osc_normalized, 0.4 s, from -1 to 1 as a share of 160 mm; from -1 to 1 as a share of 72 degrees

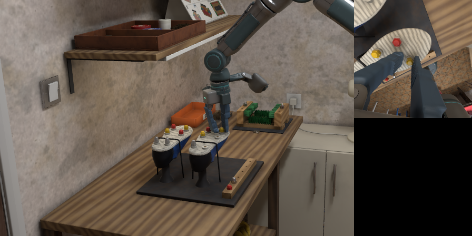R 604 -202 988, -6 -3 -100, -87 -49 7, 24. Camera 476 1542 1557, 16 -94 -29, -99 -15 -5

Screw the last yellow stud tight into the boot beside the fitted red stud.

[-0.002, 0.012, -0.005, -0.001, 0.001, -0.255, 0.79]
